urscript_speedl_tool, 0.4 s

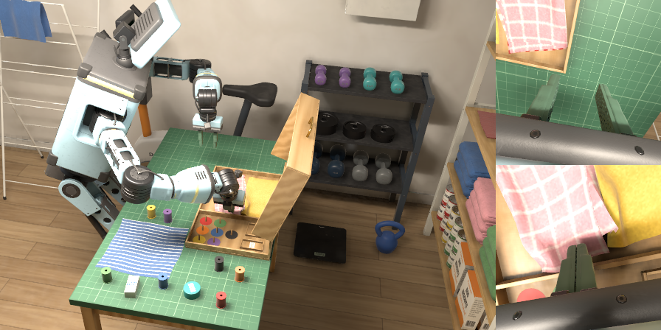R -8 1241 1482, 8 91 40, 98 -1 -18, 0. L -111 1116 1737, 1 100 1, -98 1 17, 46. Base. Camera 1280, 3 57 82, 100 -4 0

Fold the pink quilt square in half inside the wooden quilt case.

speedl(in_tool([0.037, -0.004, -0.026, 0.00, -0.56, 0.00]), a=5) # right
rq_move(244) # right
speedl(in_tool([0.000, 0.000, 0.000, 0.00, 0.00, 0.00]), a=5) # left
rq_move(148) # left
set_base([0.000, 0.000, 0.000])
